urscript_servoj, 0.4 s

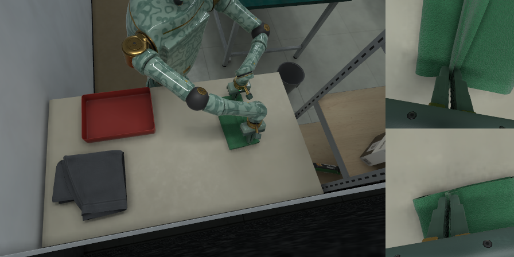R joints 97 1 -116 52 -119 79 -111, 652 -75 42, 28 -19 -94, -56 -83 0, 5. L joints 72 25 -79 104 103 -116 81, 442 75 38, 0 1 -100, -56 -83 -1, 5. Torso joints 273. Base. Camera 642 -598 1136, -21 32 -93, 75 66 6
servoj([1.6917, 0.0137, -2.0220, 0.9005, -2.0852, 1.3788, -1.9405]) # right
rq_move(244) # right
servoj([1.2581, 0.4340, -1.3852, 1.8237, 1.8046, -2.0269, 1.4068]) # left
rq_move(243) # left
set_torso([0.273])
set_base([0.000, 0.000, 0.0000])

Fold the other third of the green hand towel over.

servoj([1.6753, -0.0173, -2.0143, 0.8365, -2.0754, 1.3705, -1.9668]) # right
rq_move(209) # right
servoj([1.2560, 0.4463, -1.3799, 1.8137, 1.7996, -2.0247, 1.3796]) # left
rq_move(209) # left
set_base([0.000, 0.000, 0.0001])
